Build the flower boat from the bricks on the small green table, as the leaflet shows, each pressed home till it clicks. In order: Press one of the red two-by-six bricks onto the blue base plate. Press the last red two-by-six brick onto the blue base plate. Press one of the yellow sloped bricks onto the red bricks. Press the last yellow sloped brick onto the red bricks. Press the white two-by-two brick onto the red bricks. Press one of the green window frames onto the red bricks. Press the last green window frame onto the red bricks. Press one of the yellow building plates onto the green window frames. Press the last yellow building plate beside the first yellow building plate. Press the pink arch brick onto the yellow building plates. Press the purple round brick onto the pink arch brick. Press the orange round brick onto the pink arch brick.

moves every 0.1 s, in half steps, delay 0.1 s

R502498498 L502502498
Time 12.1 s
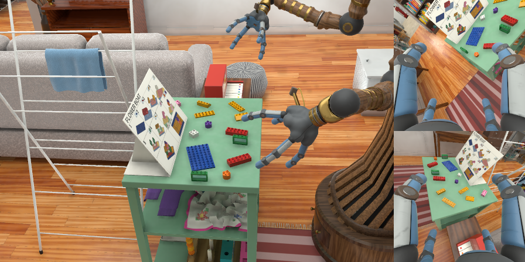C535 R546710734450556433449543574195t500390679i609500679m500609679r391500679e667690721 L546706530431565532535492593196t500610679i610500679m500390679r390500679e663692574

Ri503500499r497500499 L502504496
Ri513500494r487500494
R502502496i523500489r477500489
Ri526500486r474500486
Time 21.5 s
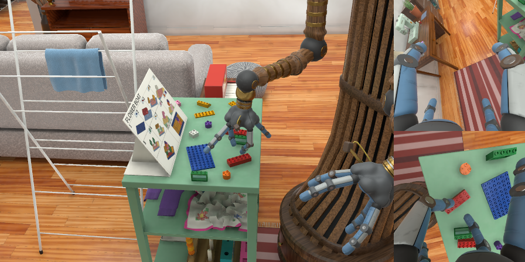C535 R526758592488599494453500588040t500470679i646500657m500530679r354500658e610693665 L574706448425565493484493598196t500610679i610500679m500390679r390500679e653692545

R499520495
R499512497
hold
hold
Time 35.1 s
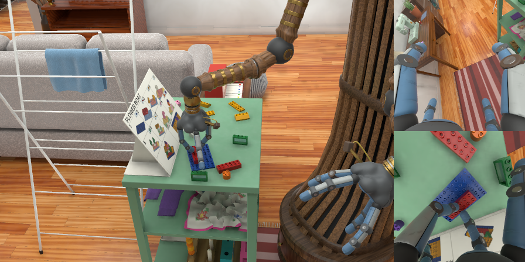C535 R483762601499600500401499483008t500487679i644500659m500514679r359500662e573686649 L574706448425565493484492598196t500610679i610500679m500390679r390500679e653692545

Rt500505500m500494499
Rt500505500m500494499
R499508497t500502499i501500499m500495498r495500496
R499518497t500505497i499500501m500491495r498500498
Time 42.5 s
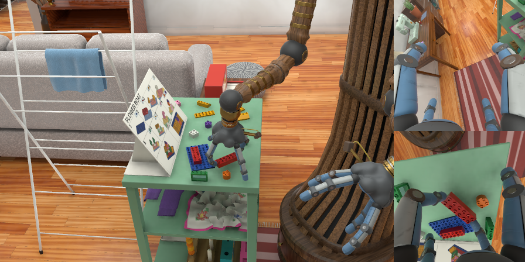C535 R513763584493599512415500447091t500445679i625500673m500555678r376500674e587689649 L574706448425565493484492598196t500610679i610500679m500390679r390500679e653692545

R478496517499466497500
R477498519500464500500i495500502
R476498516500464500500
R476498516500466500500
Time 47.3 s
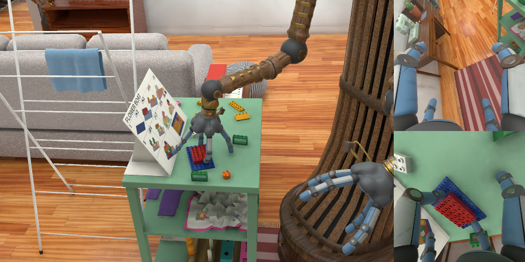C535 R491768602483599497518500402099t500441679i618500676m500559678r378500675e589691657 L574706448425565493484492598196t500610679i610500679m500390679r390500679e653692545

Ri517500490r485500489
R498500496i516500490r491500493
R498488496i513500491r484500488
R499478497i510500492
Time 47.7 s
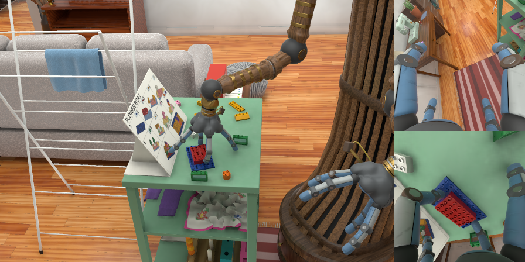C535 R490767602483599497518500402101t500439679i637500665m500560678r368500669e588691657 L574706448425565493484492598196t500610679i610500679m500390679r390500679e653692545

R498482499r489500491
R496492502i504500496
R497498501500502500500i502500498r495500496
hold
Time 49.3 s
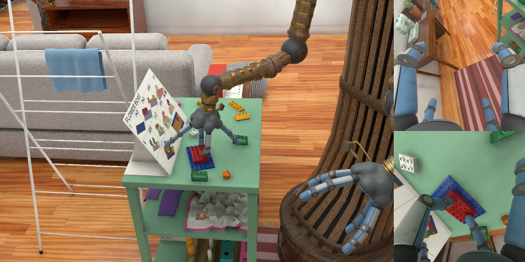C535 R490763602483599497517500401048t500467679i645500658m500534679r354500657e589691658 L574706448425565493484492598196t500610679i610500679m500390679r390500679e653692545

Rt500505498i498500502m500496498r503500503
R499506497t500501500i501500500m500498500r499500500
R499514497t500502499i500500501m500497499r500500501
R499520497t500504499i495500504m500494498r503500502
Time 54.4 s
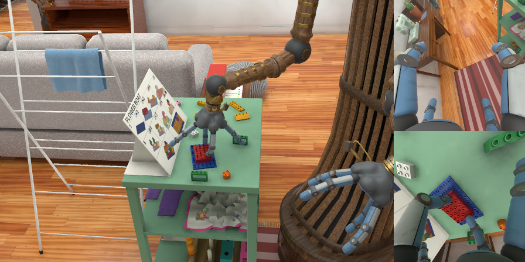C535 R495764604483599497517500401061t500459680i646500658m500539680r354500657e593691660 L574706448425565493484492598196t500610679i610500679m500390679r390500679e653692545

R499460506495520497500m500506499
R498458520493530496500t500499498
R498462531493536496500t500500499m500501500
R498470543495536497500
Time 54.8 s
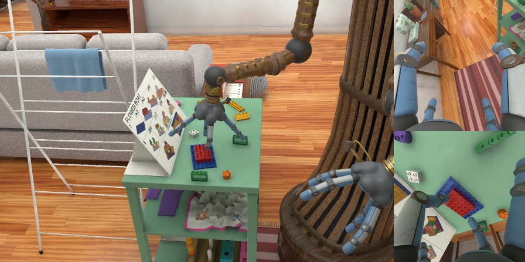C535 R495755606484599496502496400073t500454679i646500658m500546679r354500657e594692660 L574706448425565493484492598196t500610679i610500679m500390679r390500679e653692545

R497482552495536497500
R497492556493536496500
R497500556493534496500
R496504558493536496500
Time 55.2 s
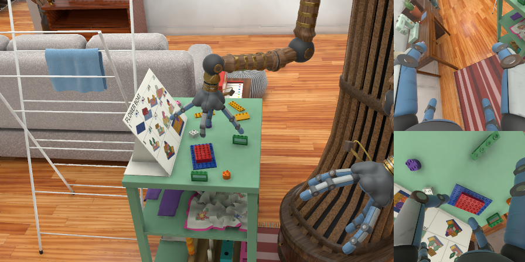C535 R494749618485599495473491404073t500454679i646500658m500546679r354500657e597692663 L574706448425565493484492598196t500610679i610500679m500390679r390500679e653692545

R498508557496536495500
R497508559496536495500
R497510556493536496500
R497510556493536496500
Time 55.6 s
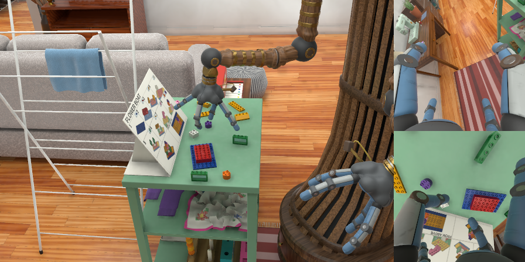C535 R494750631486599494447487416073t500454679i646500658m500546679r354500657e601693666 L574706448425565493484492598196t500610679i610500679m500390679r390500679e653692545

R498510557496536495500
R498510557496536495500
R497512556495534497500
R496510558495536497500
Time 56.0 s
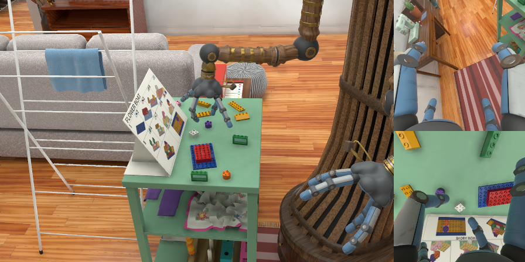C535 R494751645488599492425486435073t500454679i646500658m500546679r354500657e603693668 L574706448425565493484492598196t500610679i610500679m500390679r390500679e653692545

R498510557496536495500
R498510557496536495500
R498510557495536497500
R498510557496536495500
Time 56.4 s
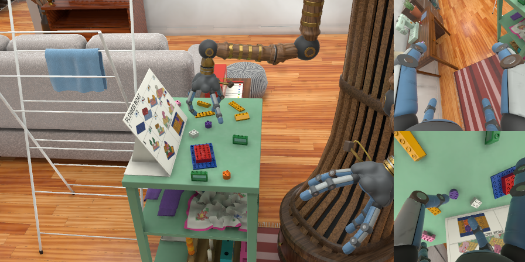C535 R493753658488599492410486459073t500454679i646500658m500546679r354500657e604693669 L574706448425565493484492598196t500610679i610500679m500390679r390500679e653692545

R498510557496536495500
R497510556496536495500
R496508558496536495500
R497508556496534495500
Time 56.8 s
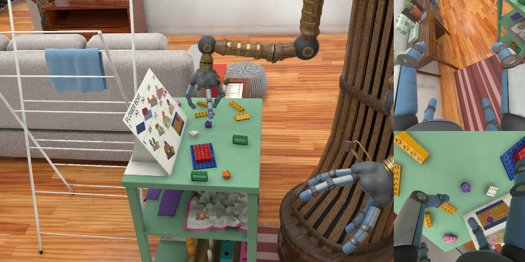C535 R493755672489599491402488487073t500454679i646500658m500546679r354500657e603693669 L574706448425565493484492598196t500610679i610500679m500390679r390500679e653692545

R498510557496536495500
R498510557496536495500
R497508559496536495500
R498510557496536495500
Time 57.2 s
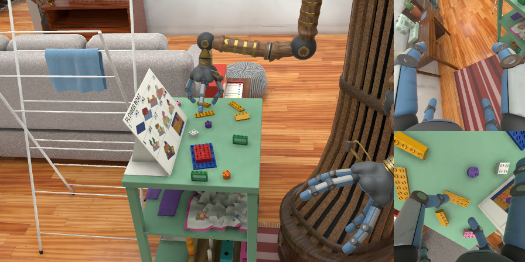C535 R493756685490599489401492515073t500454679i646500658m500546679r354500657e601692670 L574706448425565493484492598196t500610679i610500679m500390679r390500679e653692545

R498510557496536495500
R497510556497536493500
R499510553497534493500
R499514541498528496500
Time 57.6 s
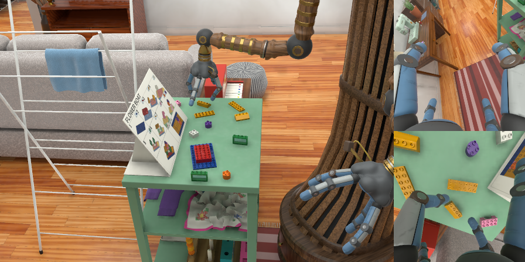C535 R492758699492599488410497543073t500454679i646500658m500546679r354500657e596692671 L574706448425565493484492598196t500610679i610500679m500390679r390500679e653692545

R499518529499522497500
R499518513501512498500
R499516502
R498510496
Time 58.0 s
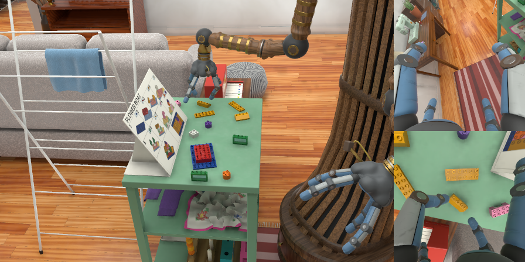C535 R492761706492599487418501557073t500454679i646500658m500546679r354500657e593692672 L574706448425565493484492598196t500610679i610500679m500390679r390500679e653692545

hold
R499502497
hold
hold
R502522497
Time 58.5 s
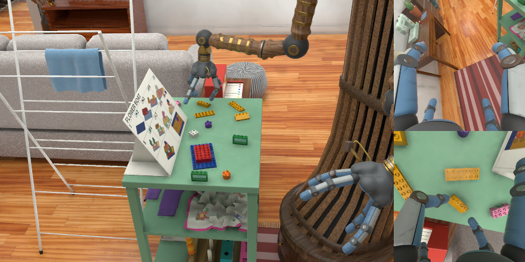C535 R492762706492599488418500557073t500454679i646500658m500546679r354500657e593692672 L574706448425565493484492598196t500610679i610500679m500390679r390500679e653692545

R506540494
R503542495
R499532497
R498518499
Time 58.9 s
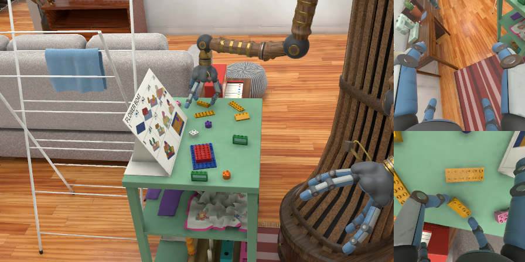C535 R493769705492599488418500557073t500454679i646500658m500546679r354500657e594692672 L574706448425565493484492598196t500610679i610500679m500390679r390500679e653692545

hold
R499502497
Rt500503500m500496500
Rt500505500m500494500
hold
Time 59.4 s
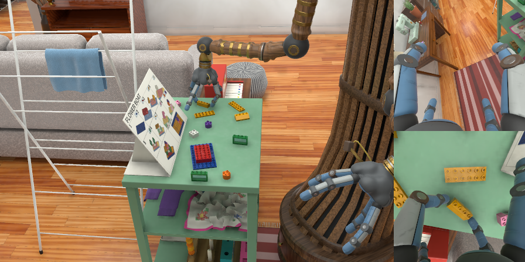C535 R493771706492599488418500557072t500454679i646500658m500546679r354500657e594692672 L574706448425565493484492598196t500610679i610500679m500390679r390500679e653692545

Rt500505500m500494500
Rt500505500m500494500
Rt500502500m500498500
Rt500502499i499500501m500495498r501500501
Rt500505497i495500505m500490495r505500504
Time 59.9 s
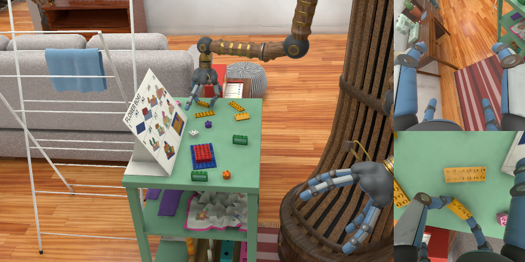C535 R493771706492599488418500557061t500460679i646500658m500540680r354500657e594692672 L574706448425565493484492598196t500610679i610500679m500390679r390500679e653692545

R499498497t500508496i493500506m500487494r507500506
R500482493i492500507r508500506
R499466483500496500500t500509497i490500507m500489496r508500506
R498466450501488498500i493500505r508500506
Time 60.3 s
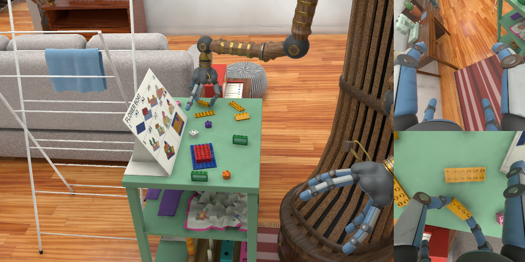C535 R493769705492599488418500557059t500460678i638500665m500538678r360500663e594692672 L574706448425565493484493598196t500610679i610500679m500390679r390500679e653692545

R494476417501480498500i494500504r508500505
R492486397501476498500i492500505r508500505
R491492390500476500500r508500505
R491496390500476500500i494500503r508500505
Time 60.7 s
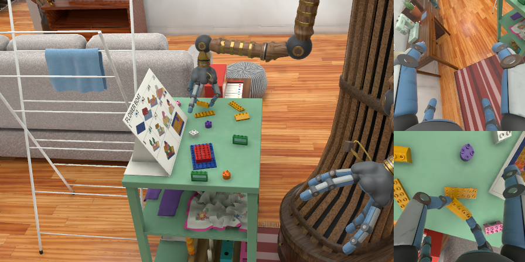C535 R492763689494599488411500546059t500460678i630500670m500538678r370500669e597692670 L574706448425565493484492598196t500610679i610500679m500390679r390500679e653692545

R493498391498474499500i495500502r509500505
R491496390498474499500i496500502r508500504
R491496390498476499500i494500503r506500503
R491498390498476499500i494500503r505500502
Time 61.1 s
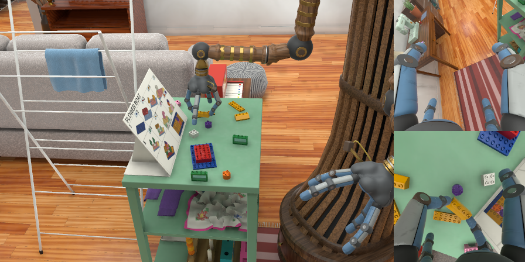C535 R491761665496599487404500527059t500460678i622500674m500538678r380500675e596692668 L574706448425565493484493598196t500610679i610500679m500390679r390500679e653692545

R491498390498474499500
R493496391498474499500
R492496393498476499500
R491498402497478501500
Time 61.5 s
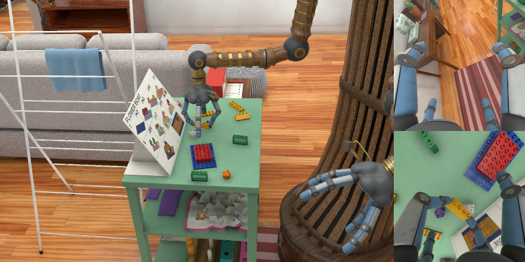C535 R489760641499599487400501508059t500460678i617500677m500538678r385500677e591691665 L574706448425565493484493598196t500610679i610500679m500390679r390500679e653692545

R493500414497480501500
R497502435500484500500
R497508458500490500500
R497514477
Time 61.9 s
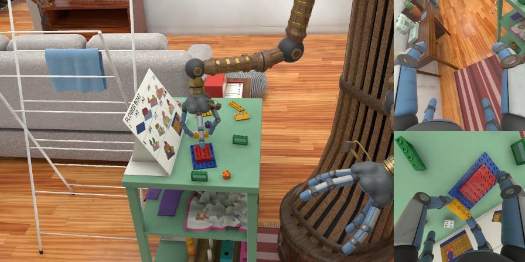C535 R488759623502599487400501493059t500460678i617500677m500538678r385500677e585690661 L574706448425565493484493598196t500610679i610500679m500390679r390500679e653692545

R498518492497498501500
R499514497
R500510500
hold
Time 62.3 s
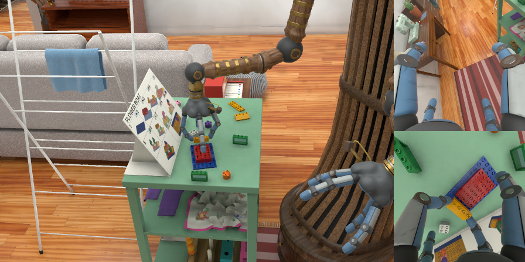C535 R488762620502599485400500490059t500460678i616500677m500538678r385500677e585690660 L574706448425565493484493598196t500610679i610500679m500390679r390500679e653692545

hold
hold
R498520496
R496534495
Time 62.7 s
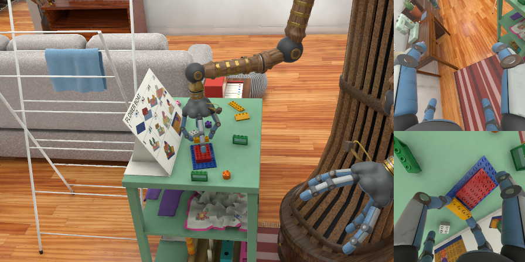C535 R488763620501599485400500490059t500460678i616500677m500538678r385500677e585690660 L574706448425565493484492598196t500610679i610500679m500390679r390500679e653692545

R498532496
R499522495
R499514495
R499510495
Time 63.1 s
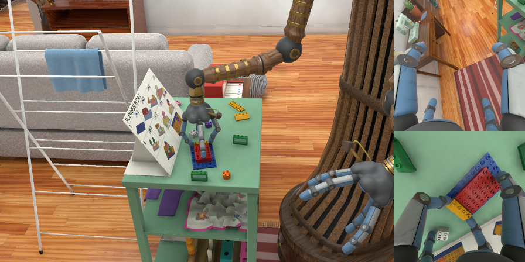C535 R488768619502599485400500490059t500460678i616500677m500538678r385500677e584690660 L574706448425565493484493598196t500610679i610500679m500390679r390500679e653692545

R499510497
R499512497
hold
hold
hold
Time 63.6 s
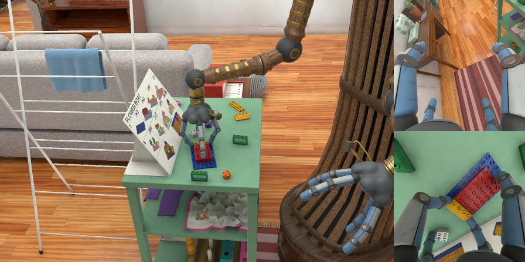C535 R488769619502599486400500490058t500460678i616500677m500538678r384500677e584690660 L574706448425565493484492598196t500610679i610500679m500390679r390500679e653692545

R499506497
R499500497
R498502496
R498506496
R499506497
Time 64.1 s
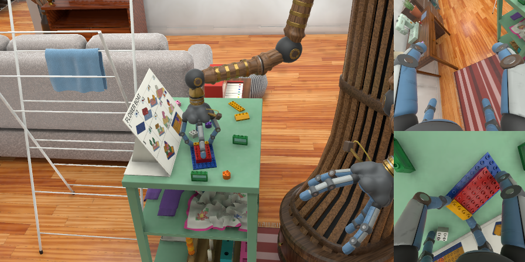C535 R488769619502599486400500490059t500460678i616500677m500538678r384500677e584690660 L574706448425565493484493598196t500610679i610500679m500390679r390500679e653692545

R499508497i499500500m500490497
R499510497
R499512497
hold
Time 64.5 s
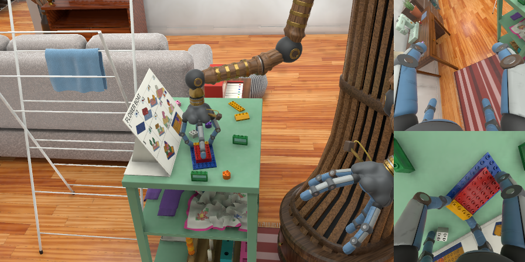C535 R488769619501599486400500490059t500460678i615500677m500538678r384500677e584690660 L574706448425565493484492598196t500610679i610500679m500390679r390500679e653692545

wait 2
Rt500515494i504500498m499480492r496500498
R499512497t500524489i505500498m499469485
R499518497t500526487i502500499m499465482r498500499
R499522497i499500501r501500500
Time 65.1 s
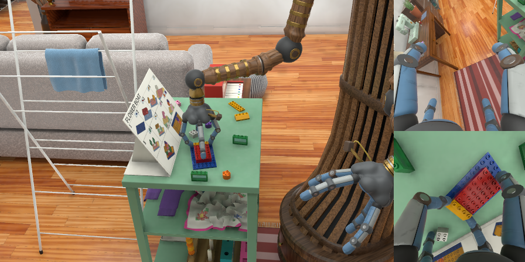C535 R488769619501599486400500490057t500461678i618500676m500538678r382500676e584690660 L574706448425565493484492598196t500610679i610500679m500390679r390500679e653692545

R499528497t500525488i497500501m500464481r502500501
R498532499
R498538499r503500502
R500542500
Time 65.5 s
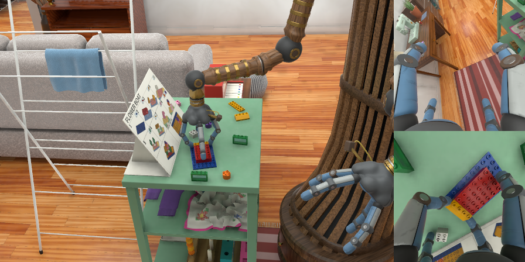C535 R488770619501599487400500490057t500461677i616500677m500537677r382500675e583689659 L575706448424565493484492598196t500610679i610500679m500390679r390500679e653691545

R501544498
hold
hold
R503526499t500513495m500482493r501500501
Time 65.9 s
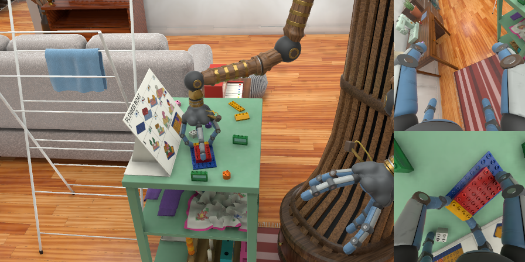C535 R487770619502599488400501491056t500461677i616500676m500536677r382499676e581689659 L574706448424565493484492598196t500610679i610500679m500390679r390500679e653691545

R503510499t500501500m500500501r500501500
R503508499t500499500m500501500r500500499
Rt500499500m500501500r500500499
Rt500499500m500502500
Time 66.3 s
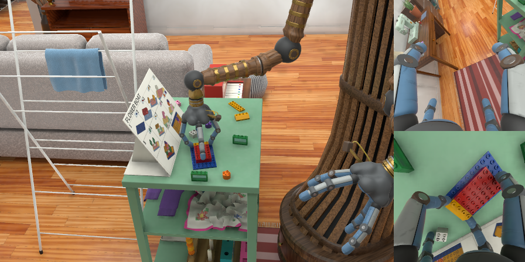C535 R487770619502599487400501491060t500458678i616500676m500538677r382499676e583690659 L573706448425565493484493598196t500610679i610500679m500390679r390500679e653692545

R501508498r501500501
Rt500498500m500501500r502500502
R499506497
R501488498r501500501
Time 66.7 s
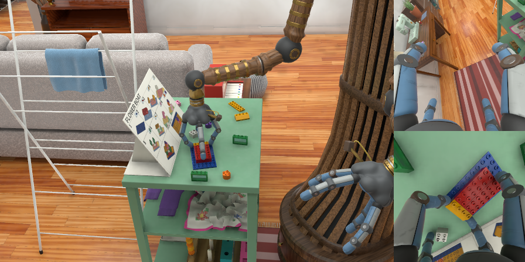C535 R488770619501599487400500490063t500457677i616500676m500540677r381499675e583690659 L574706448425565493484492598196t500610679i610500679m500390679r390500679e653692545

R501468498500500500500t500502500
R502472497513500501500
R505488491525500501500t500500501i513500493m500504501r487500493
R503498490519500500500t500498501i521500488m500505501r483500490
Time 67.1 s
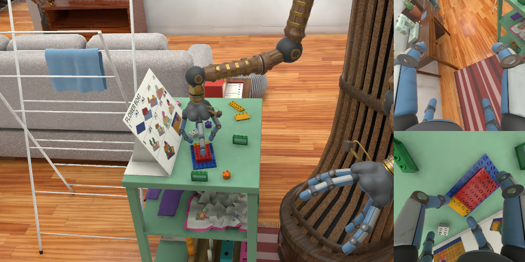C535 R488764619501600491400500491063t500458677i616500676m500540677r382499676e584690659 L574706448425565493484493598196t500610679i610500679m500390679r390500679e653692545

R499500495507500500500t500497501i518500490r483500490
Rt500497501i514500491m500503501r484500489
Rt500501501i512500490m500499501r486501490
Rt500508500m500493500
